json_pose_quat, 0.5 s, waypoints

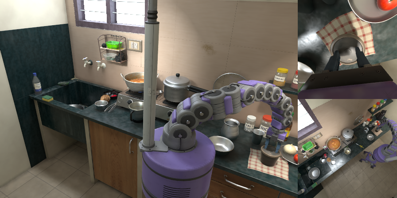R 297 -582 108, 0 1 -100, -56 -83 -1, 50. Base. Camera -868 57 933, 90 9 -43, 11 -99 2
{"arm": {"position": [0.297, -0.582, 0.108], "rotation": [0.003, -0.956, 0.292, 0.000], "gripper": 0.050}, "base": [0.000, 0.000, 0.000]}

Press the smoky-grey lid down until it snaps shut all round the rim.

{"arm": {"position": [0.298, -0.582, 0.098]}}
